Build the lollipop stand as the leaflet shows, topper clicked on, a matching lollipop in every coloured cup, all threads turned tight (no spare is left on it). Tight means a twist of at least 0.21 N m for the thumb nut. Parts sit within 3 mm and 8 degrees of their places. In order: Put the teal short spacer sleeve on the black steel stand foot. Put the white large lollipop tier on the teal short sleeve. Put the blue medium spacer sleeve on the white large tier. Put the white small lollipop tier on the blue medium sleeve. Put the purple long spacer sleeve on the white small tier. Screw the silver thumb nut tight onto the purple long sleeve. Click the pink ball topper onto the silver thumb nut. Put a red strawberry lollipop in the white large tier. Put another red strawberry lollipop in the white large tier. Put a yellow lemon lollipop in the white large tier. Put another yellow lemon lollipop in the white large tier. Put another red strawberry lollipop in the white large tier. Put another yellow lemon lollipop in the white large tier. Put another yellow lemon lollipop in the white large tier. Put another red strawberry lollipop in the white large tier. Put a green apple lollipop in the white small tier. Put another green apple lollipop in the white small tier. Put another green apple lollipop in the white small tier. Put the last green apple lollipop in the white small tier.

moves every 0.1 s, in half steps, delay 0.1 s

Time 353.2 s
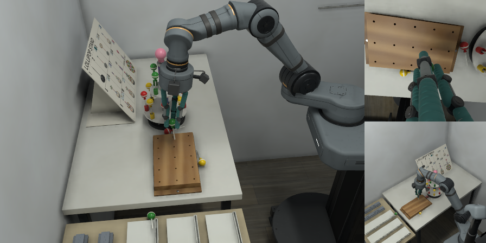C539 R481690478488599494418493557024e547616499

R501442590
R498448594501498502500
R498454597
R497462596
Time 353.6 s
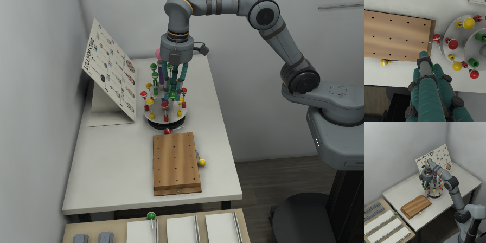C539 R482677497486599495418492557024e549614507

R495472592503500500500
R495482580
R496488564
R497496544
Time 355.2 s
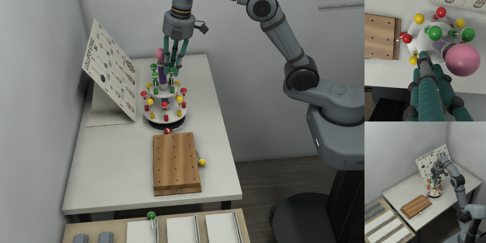C539 R480673523480598495418486556024e552614520

R500520500496500498500
R500518500495498496500
R500514500495500496500
R502508499496500498500
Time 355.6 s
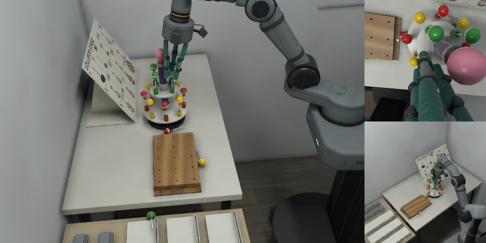C539 R480677523482598493418489556024e551615522

hold
R500504497
hold
R500504497500500497510
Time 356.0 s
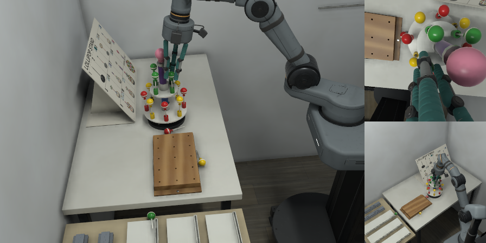C539 R480677523481598492418489556024e551615522

R500504497499500498506
hold
hold
hold
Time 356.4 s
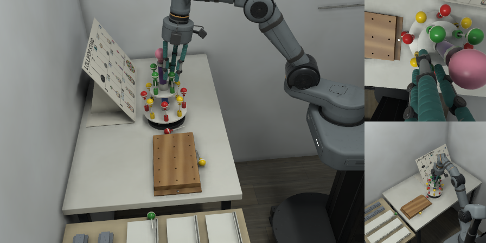C539 R480677523482598492418490556030e550616522

hold
R500494500500500500505
R503486500
R507472503
R507460503502500499500
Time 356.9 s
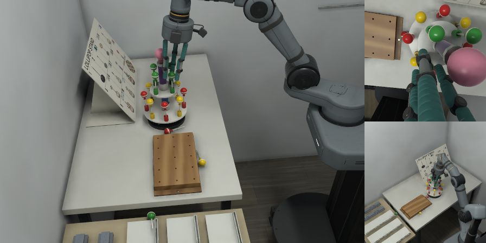C539 R480676523482598492418490556035e550616522

R506454501504500499500
R503458493510498500500
R496472483520494500500
R490486475529492499497
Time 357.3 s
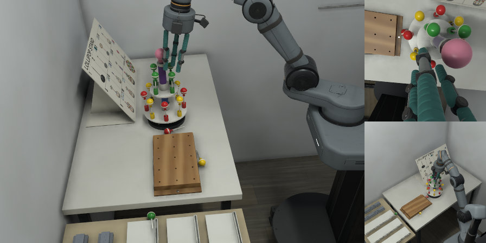C539 R481667523482598495417488555035e549616520

R484496470535490497500
R481500470538490498500
R479502473538490498500
R479502478537492496500
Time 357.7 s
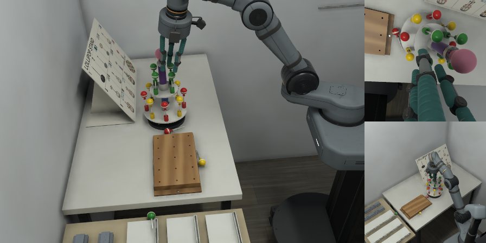C539 R478665517482597517414477545032e546616508

R478504486537492496500
R474508494537492496500
R471512504535492494500
R471516511533492494500
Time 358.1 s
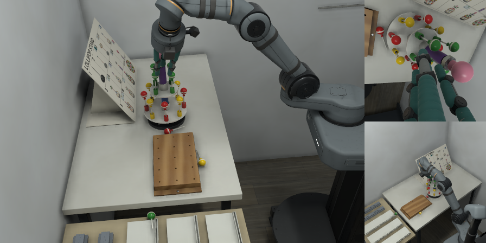C539 R473667514483588544410468530032e539620493

R473518514528494495500
R478516513521496495500
R484512512515496497500
R489510508509498499500
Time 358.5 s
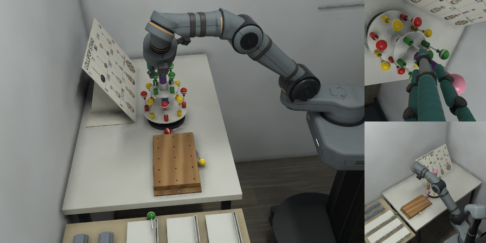C539 R468670517485580558408467521032e534624488

R495504506
hold
hold
hold
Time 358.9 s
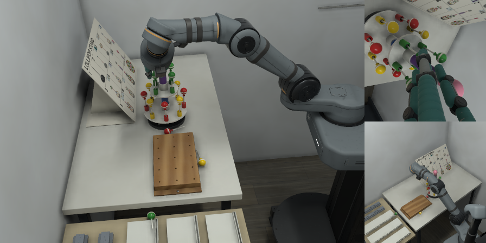C539 R466671518485578561408467519032e533626487

R499512508
R497522517
R496526522502498499500
R497524520
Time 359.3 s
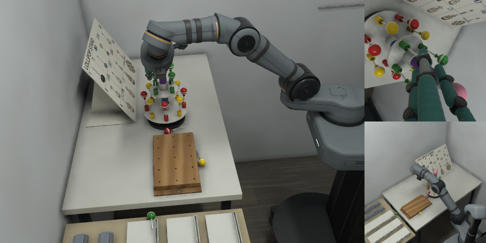C539 R466674521485578561408467519032e533626489

R496518512
R497512510498500501496
R498506504
hold
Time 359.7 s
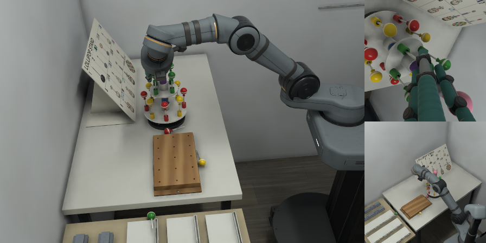C539 R465678523485578561407467519030e533626492

R497500492
R496500491
R496500491
R495500493
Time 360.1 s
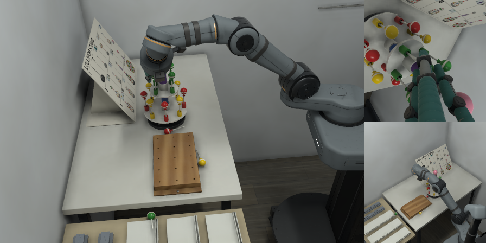C539 R465678522485578561407467519028e533626491

R495500493
R497500495
hold
hold
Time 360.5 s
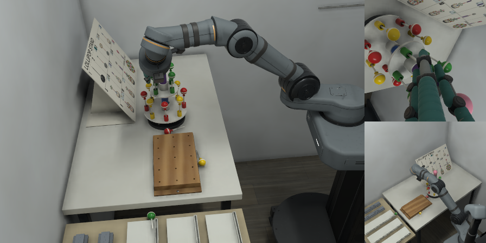C539 R464678521485578561407467519028e532627490

R500500500
hold
R499500498500500500507
hold
R500500500
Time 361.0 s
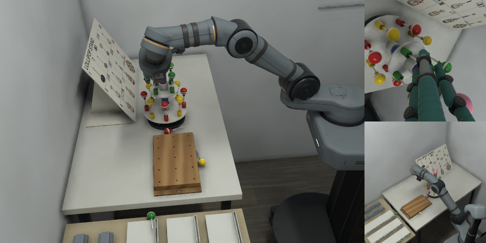C539 R464678521485578561407467519032e532627490

hold
hold
R500496497
R504488492
R508472480
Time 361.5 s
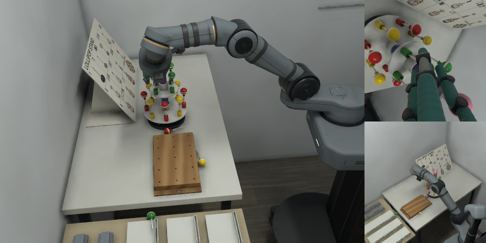C539 R464677521485578561407467519035e532627489

R510460466500498500500
R509470461494492499500
R507490465488484496481
R505512472483476493500
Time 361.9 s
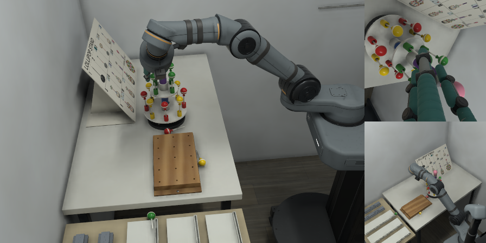C539 R466671514483579559407467517035e534625486

R506528471478472493500e531480540
R507540468478470496500
R510546469478468496500
R512554469478466496500
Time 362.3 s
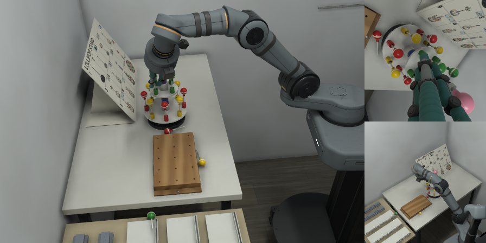C539 R467676508476587544404472502016e540621493

R514558471477466499500
R515560480478468501500
R515560490480470502500
R509560499481474501500
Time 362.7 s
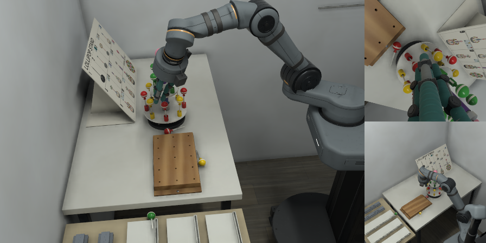C539 R470688502469592524405473483016e548617502

R503556505484478502500
R500546507490486503500
R499532508494492502500
R498516504
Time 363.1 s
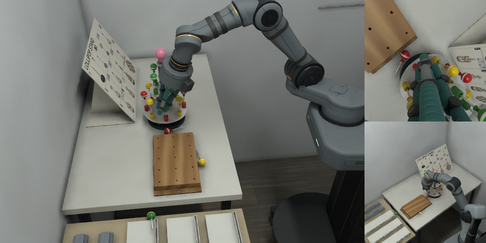C539 R471699503465593510409469472016e552617510

R500506503
hold
hold
R502500506
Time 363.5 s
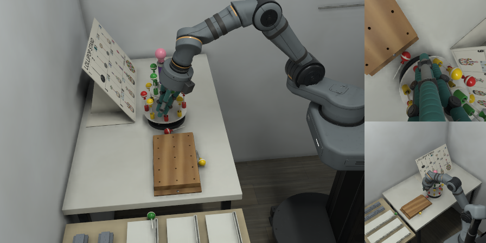C539 R470701503465593508410468471016e552617511

R504500509499498498500
R504498512
R504498512500500500500
R503500510
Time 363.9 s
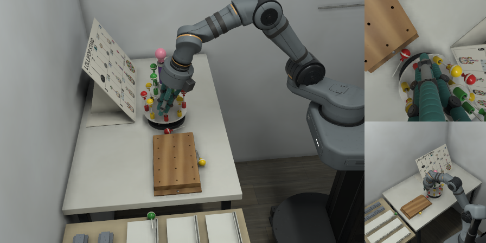C539 R471701505465593507410469470016e552617512

R501502509
R501500509
R503500508
hold
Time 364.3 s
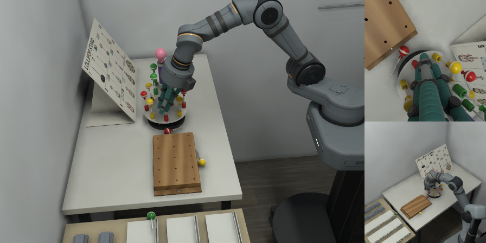C539 R472701508465593508410469470016e553617513

hold
hold
R498500494
R499494488
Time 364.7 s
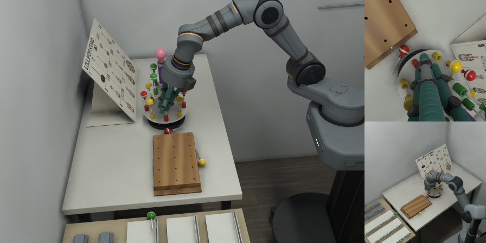C539 R472701507465593508410469470016e553617513

R503480480498502501500
R509462479496504501500
R522434482494508502500
R531412492494510502500
